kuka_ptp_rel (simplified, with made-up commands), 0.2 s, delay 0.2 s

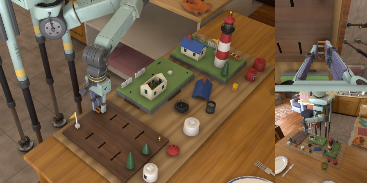R joints -54 107 90 131 77 78 14, 574 -82 42, 0 -1 -100, -100 0 0, 20. Torso joints 587. Base. Camera 1314 -698 996, -49 55 -68, 75 66 0

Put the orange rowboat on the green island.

PTP_REL {A1 -1.54, A2 0.99, A3 -2.78, A4 -0.31, A5 -2.57, A6 1.45, A7 1.44}
GRIP(16.5)
